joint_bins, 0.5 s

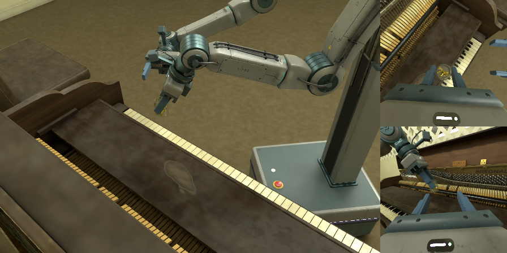R joints 33 -11 39 88 -67 -109, 695 96 962, 26 97 0, 97 -26 0, 68. L joints 21 3 89 11 -80 -14, 685 236 960, 49 -13 -86, -26 -97 0, 39. Torso joints 919. Camera 646 1032 1599, -4 -73 -68, -100 9 -3

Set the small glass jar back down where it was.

127 129 129 128 127 129 157 93 178 143 178 149 128 68 128
